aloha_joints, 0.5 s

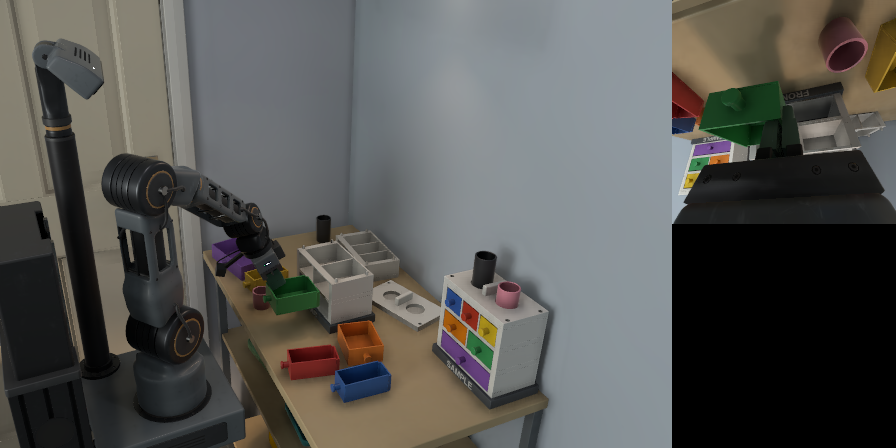R joints -34 -11 139 -26 35 58, 356 140 116, 40 -3 -91, 9 100 1, 2. Torso joints 371. Base. Camera -142 -1053 870, 44 79 -42, 88 -47 2
[-0.586, -0.185, 2.428, -0.448, 0.613, 1.012, 0.03, 0.371, 0.000, 0.000, 0.000]

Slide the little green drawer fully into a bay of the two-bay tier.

[-0.568, -0.213, 2.409, -0.393, 0.635, 0.876, 0.04, 0.371, 0.000, 0.000, 0.000]
